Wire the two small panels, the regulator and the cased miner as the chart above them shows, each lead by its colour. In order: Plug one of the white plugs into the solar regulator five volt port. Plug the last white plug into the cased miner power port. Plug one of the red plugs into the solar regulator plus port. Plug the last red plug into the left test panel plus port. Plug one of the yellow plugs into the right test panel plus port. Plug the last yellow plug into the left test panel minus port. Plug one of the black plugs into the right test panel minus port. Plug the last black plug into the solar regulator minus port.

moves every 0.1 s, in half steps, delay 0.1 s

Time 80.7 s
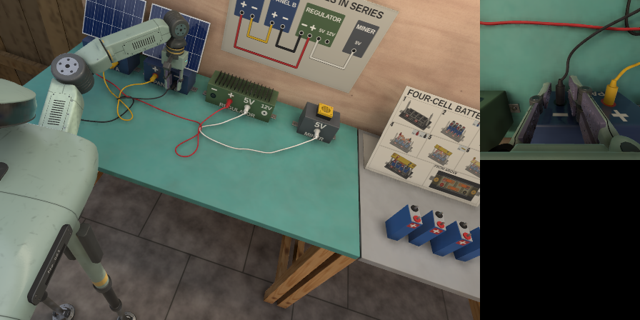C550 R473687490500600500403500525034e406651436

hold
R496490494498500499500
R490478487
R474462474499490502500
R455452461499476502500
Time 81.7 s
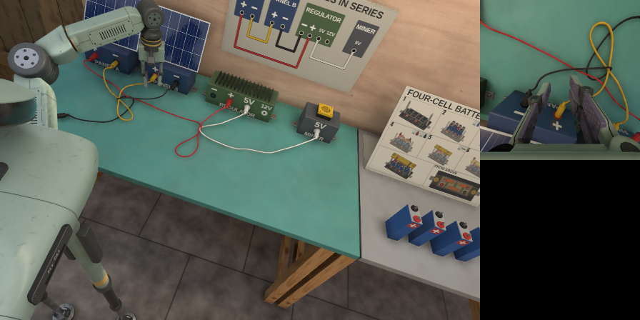C550 R451675474501600500404501473034e380642426

R417498454497438501500e417504461
R415500453500436500500
R416500452498436499500e421498445
R414500451497434501500e425512451
R415502453497436501500
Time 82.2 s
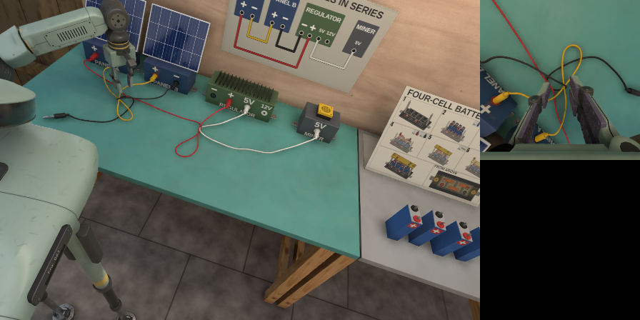C550 R428675461501600500435501424034e358643412

R415502453498436499500
R416500452497436501500
R416500452497436501500
R415502453499436502500e448500419
R417508454499436502500e447524434
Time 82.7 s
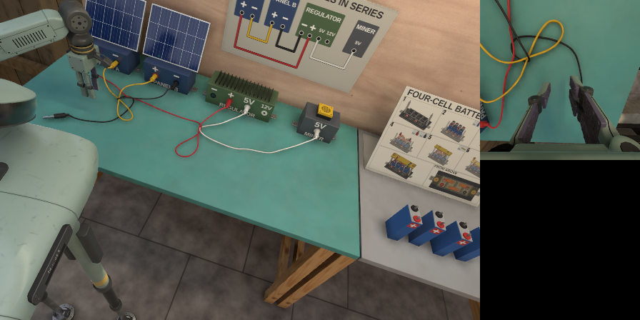C550 R406675449500600501489501401034e341641391

R419516455498436499500e447538438
R429532461498442499500e457530436
R439548465497446501500
R458546477499464502500
R477534489500484500500
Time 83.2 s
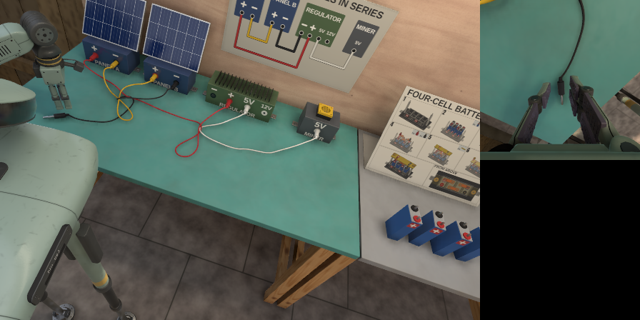C550 R388684439500600500539500408034e330649374

R491520496
hold
hold
R500506500
R500516500
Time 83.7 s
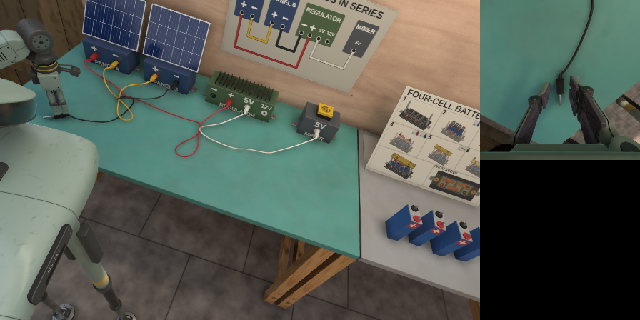C550 R387688438500600500541500409034e329650373

R498530499499498502500
R498538499
R500532500
R500520500
R500510500
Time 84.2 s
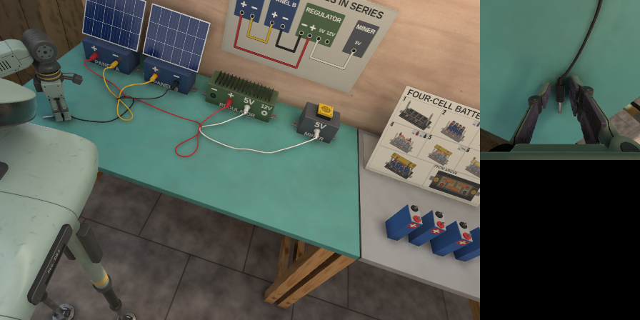C550 R387695438500600500541500409034e328653373

hold
hold
hold
R500500500500500500466
hold
hold
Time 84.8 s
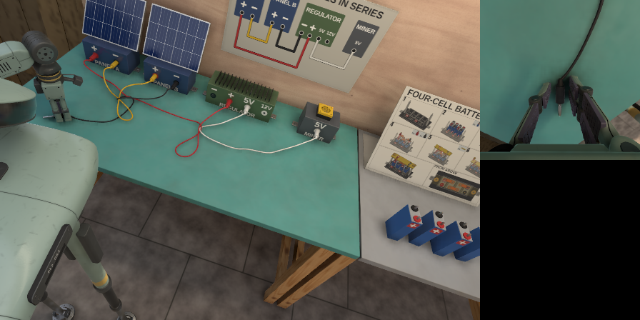C550 R387696438500600500541500409027e328654373

hold
hold
hold
hold
hold
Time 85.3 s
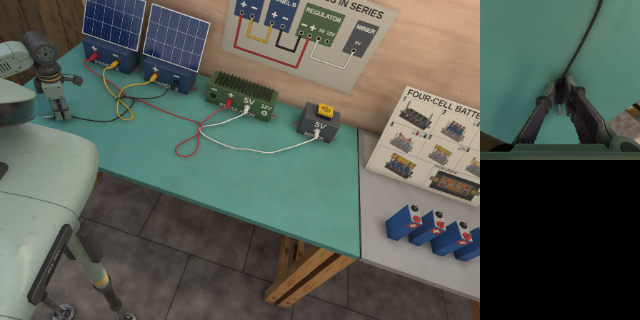C550 R387696438500600500541500409016e328654373

R502492501
R504480501
R512460503500506500500
R524438505500520500500
R546430510500534500500
R568436514498544499500
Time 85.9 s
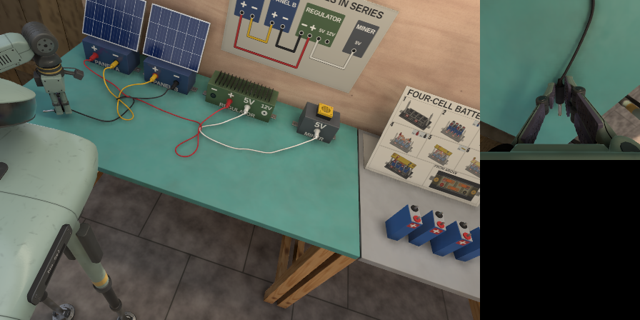C550 R391685439500600500532500405016e331649378

R585454519500552500500
R597476521500554500500
R603490522500552500500e556484582
R605498522501552498500
R603500522501552498500
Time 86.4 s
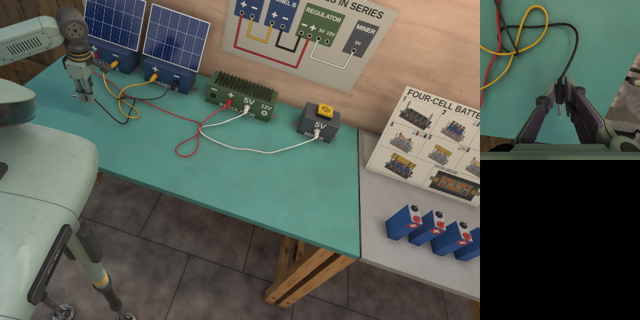C550 R416676444499600499484499401016e346644401

R601502523501552498500
R603500523501552498500
R603500522501552498500
R605500522501552498500
R603502522501552498500
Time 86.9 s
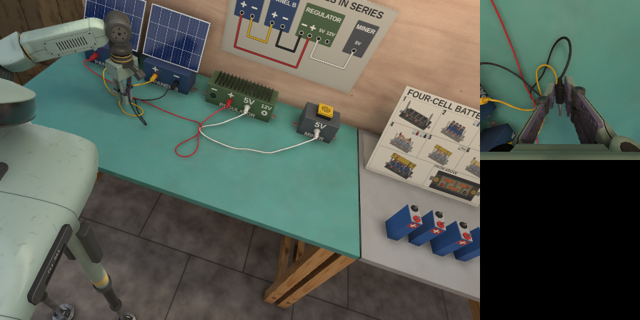C550 R444676450500600499439499421016e367645421

R603502523503554499500
R603500523503554499500
R605500522501552498500
R605502522501552498500
R604502524503552499500
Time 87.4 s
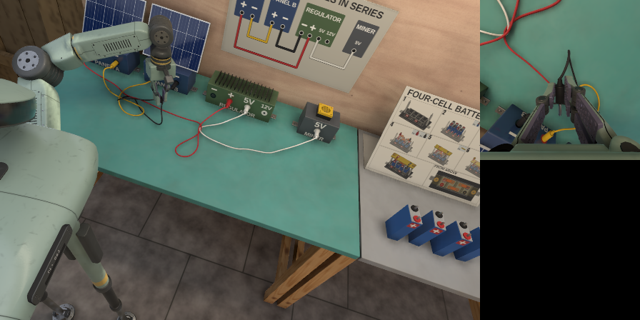C550 R472676456500600499409499460016e395647433

R603502523503552499500
R604506524501554498500
R603514523501552498500
R587530526501548498500
R568550529503544499500
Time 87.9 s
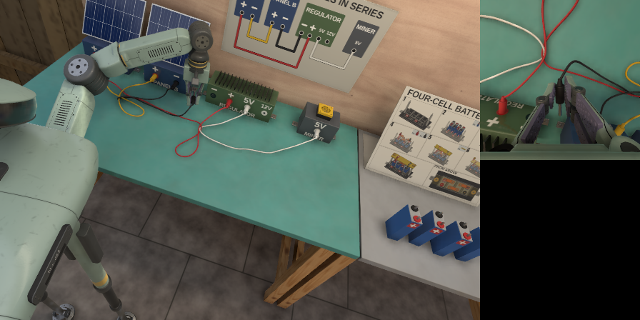C550 R500678462499600499400500508016e424651435

R543550532503530499500
R524532533
R508510524501502498500
R502502512
hold
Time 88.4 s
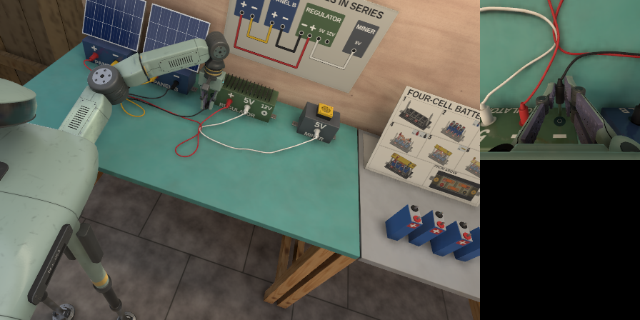C550 R509686469500600499403500526016e431655435

R499502502
hold
hold
R502500507
R505500515500498500500
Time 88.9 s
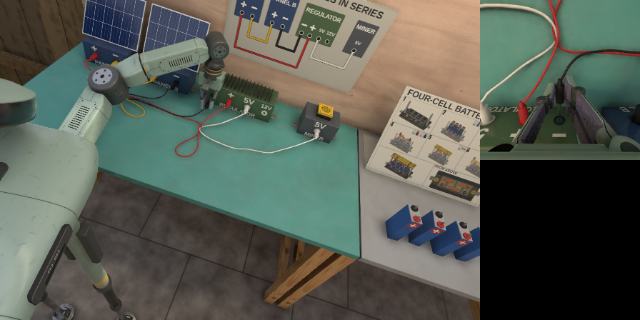C550 R509687470500600500403500526016e431655435

R506500517
R505498519
R506498522503500499500
R505500526
R504500527503498499500
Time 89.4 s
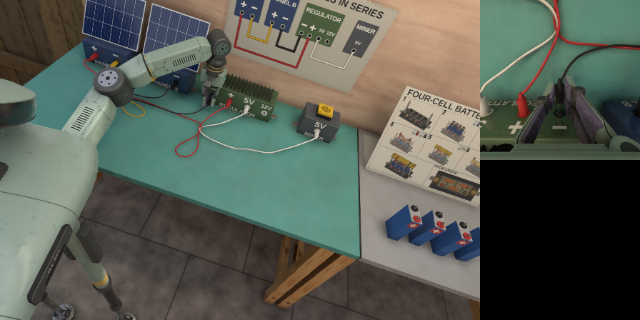C550 R510686475500600500403500525016e436656433

R505500530504498500500
R503500529504498500500
R504500527
R502500522504498500500
R500500517
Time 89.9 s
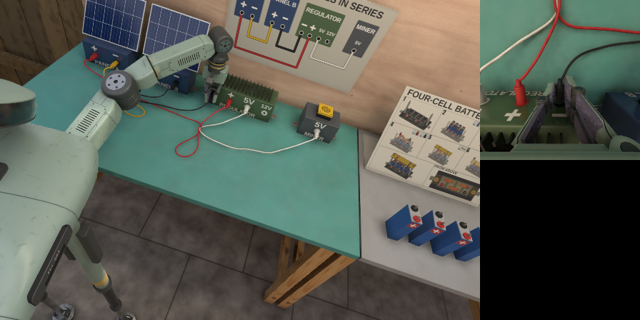C550 R512687480500600500403500525016e442656431

R499500519505496498500
hold
hold
R500500517507498498500
hold
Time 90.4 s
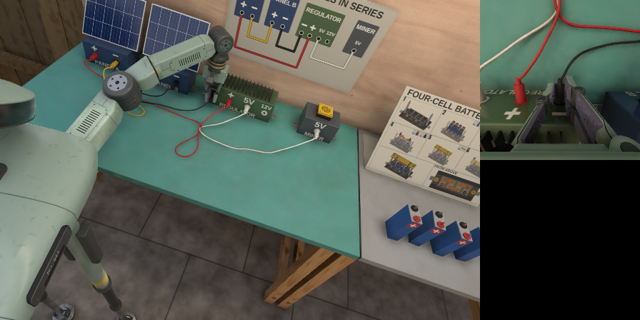C550 R512687480500600500403500525016e442656431

hold
hold
R500500506500498500500
R499500497497500501500
R500500496
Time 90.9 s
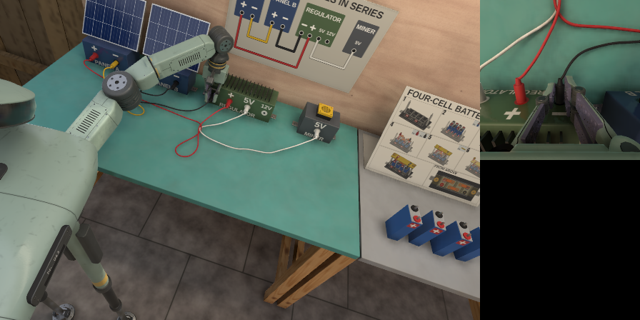C550 R512687480500600500403500525016e442656431

hold
hold
R500500500500500500500
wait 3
R501500498500500500516
hold
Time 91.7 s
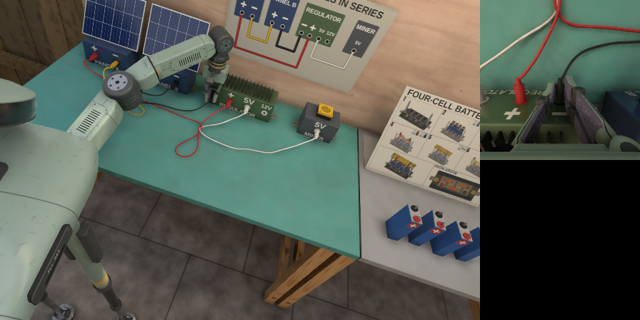C550 R512687480500600500403500525016e442656431

hold
hold
hold
hold
R498496499
R499488497498500499500
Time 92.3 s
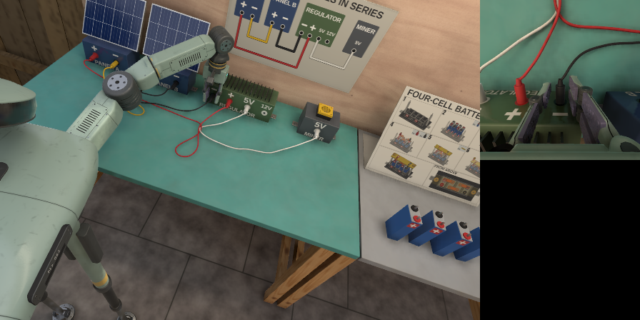C550 R512687480500600500403500525032e442656431

R500478496
R500464494
R500458496
R499464497
R498480499499500502500
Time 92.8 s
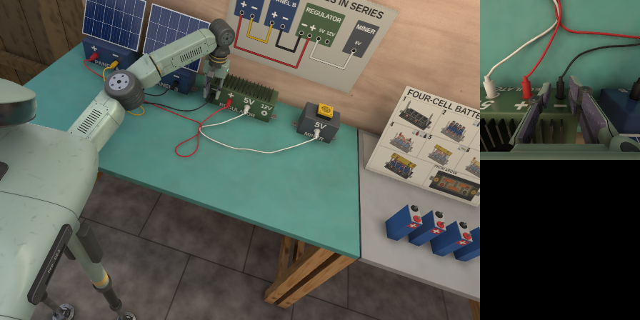C550 R512678479501600499403501525032e446652428

R500492500
hold
hold
hold
hold
R498490493500500500540
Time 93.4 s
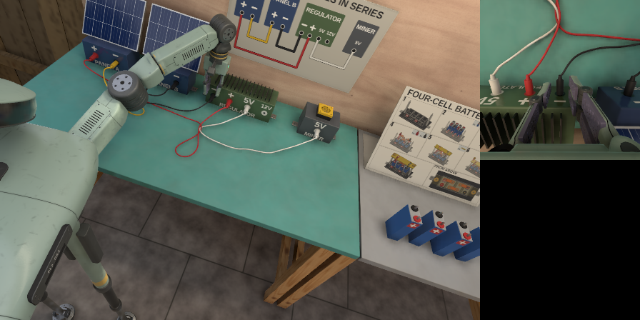C550 R512677479500600499403500525032e448651426

R498478484500500500540
R493466469500500500540
R487458456500500500540
R484458448500500500540
R482464441500500500540
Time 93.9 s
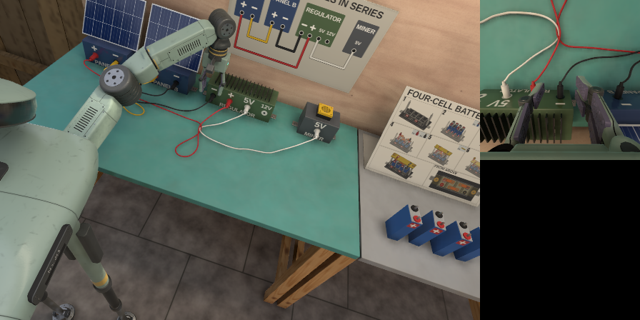C550 R509668470500600500403500525064e440646428

R484470438498500499540e451474504
R482474437498500499540e454472501
R483476435497500501538
R484478438
R487482452
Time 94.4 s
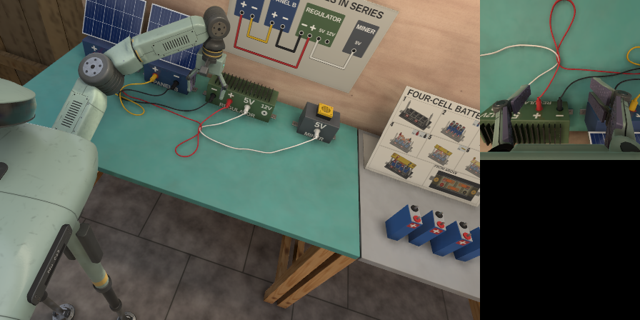C550 R505661453500600500403500525108e428640428

R489488468
R496496483
R500500496
R500500500500500500500
hold
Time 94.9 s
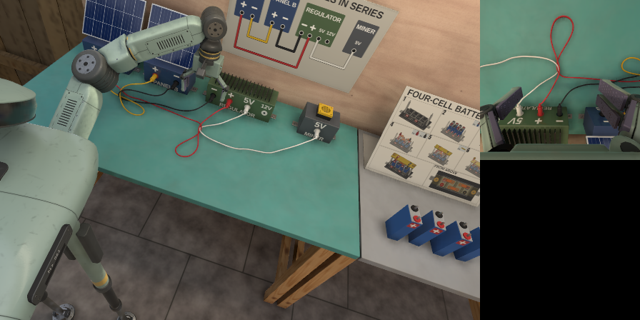C550 R503659448500600499403500525120e426639428

hold
hold
hold
hold
hold
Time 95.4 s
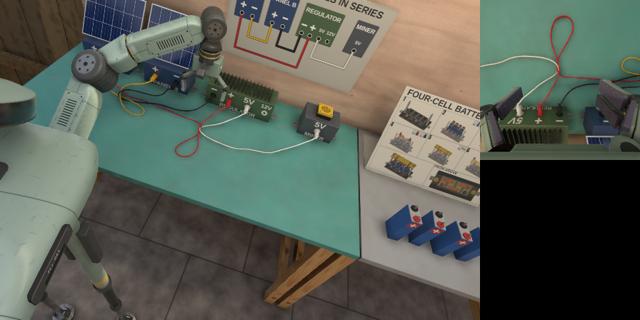C550 R503659448500600499403500525120e426639428

hold
hold
hold
hold
hold
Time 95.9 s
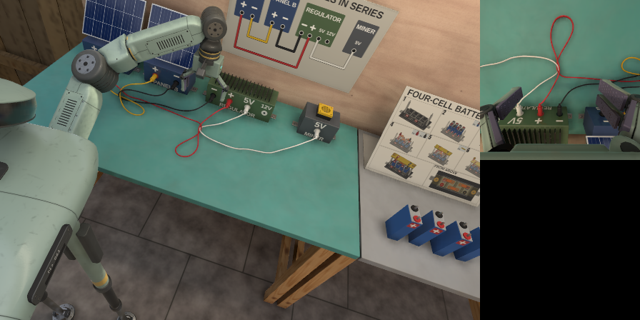C550 R503659448500600499403500525120e426639428

done
